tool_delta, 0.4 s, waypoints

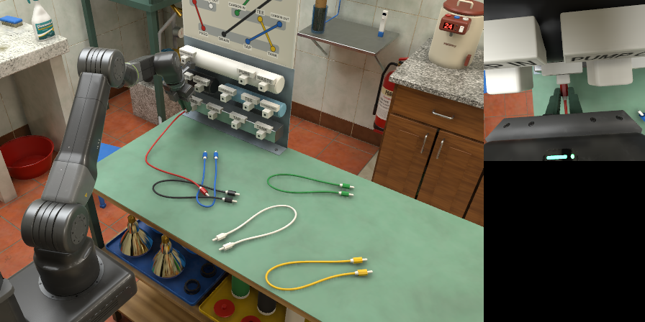R -196 891 1511, 20 94 28, 82 0 -58, 14. Base. Camera 979, 1 60 80, 100 -2 0

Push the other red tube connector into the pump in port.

R500501498500501500518 B500500500
